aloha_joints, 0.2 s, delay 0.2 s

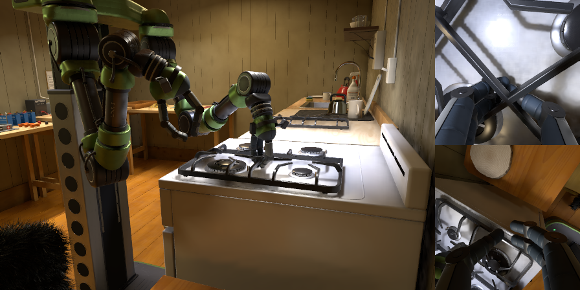R joints 28 20 138 47 -107 156, 501 -318 1073, 31 9 -95, -81 -49 -32, 8, tips 0 -13 145, 12 12 146, -12 12 146. L joints -29 37 84 6 -92 163, 611 -68 938, -9 17 -98, 68 -71 -18, 0, tips 0 5 142, 12 -6 143, -12 -4 144. Torso joints 559. Base. Camera 843 -952 1205, -38 90 -22, 92 38 -3
[-0.505, 0.649, 1.474, 0.108, -1.614, 2.852, 0.00, 0.000, 0.005, 0.142, 0.012, -0.006, 0.143, -0.012, -0.004, 0.144, 0.484, 0.342, 2.416, 0.818, -1.870, 2.722, 0.07, 0.000, -0.013, 0.145, 0.012, 0.012, 0.146, -0.012, 0.012, 0.146, 0.559, 0.000, 0.000, 0.000]

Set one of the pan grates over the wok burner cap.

[-0.502, 0.638, 1.458, 0.116, -1.585, 2.853, 0.00, 0.000, 0.007, 0.142, 0.012, -0.008, 0.144, -0.012, -0.005, 0.144, 0.484, 0.341, 2.413, 0.818, -1.867, 2.719, 0.07, 0.000, -0.014, 0.145, 0.012, 0.013, 0.147, -0.012, 0.011, 0.146, 0.560, 0.000, 0.000, 0.000]
